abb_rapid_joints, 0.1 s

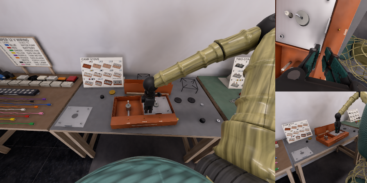R joints 133 48 33 135 -84 -56 -4, 523 -230 117, 1 -1 -100, -97 25 -1, 17. Torso joints 680. Base. Head -18 43. Camera 129 -26 694, 70 -23 -68, -31 -95 0
MoveAbsJ [133.4,47.8,33.0,134.9,-84.5,-56.1,-4.3], vmax, fine, tool0;
g_MoveTo 17.5;
Set_torso [679.5];
Set_base [0.0,0.0,0.0];
Set_head [-17.9,42.6];

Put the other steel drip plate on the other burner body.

MoveAbsJ [130.2,40.6,38.3,132.9,-81.1,-54.5,0.8], vmax, fine, tool0;
